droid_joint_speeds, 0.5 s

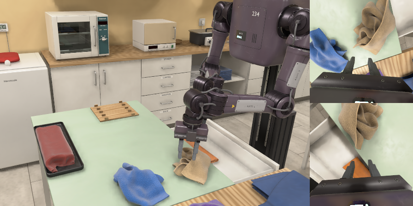R joints 5 10 -56 103 44 -97 -46, 353 -3 886, 9 0 -100, 86 -51 8, 40. L joints 10 -1 -6 92 -2 -97 -112, 518 183 913, 9 0 -100, -86 50 -8, 40. Torso joints 856. Base. Camera 1042 944 1482, -42 -82 -38, -89 45 2

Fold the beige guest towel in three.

[-0.01, -0.09, 0.05, -0.10, -0.06, 0.01, -0.08, 0.68, 0.27, -0.10, 0.13, -0.39, -0.27, -0.24, -0.41, 0.68, 0.000, 0.000, 0.000, 0.000]
